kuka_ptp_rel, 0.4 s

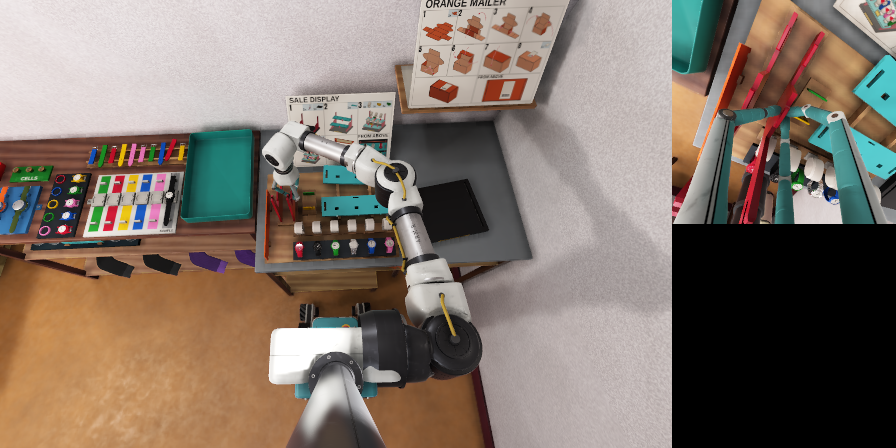R joints 80 -2 -97 55 -95 79 -34, 559 154 108, 0 0 -100, 3 -100 0, 3, tips 0 -10 199, 5 5 198, -4 5 199. Torso joints 457. Base. Camera 37 -3 1156, 36 -1 -93, -2 -100 0

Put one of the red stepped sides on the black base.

PTP_REL {A1 1.68, A2 0.47, A3 0.73, A4 1.48, A5 0.81, A6 1.53, A7 0.70}
GRIP(4.6)
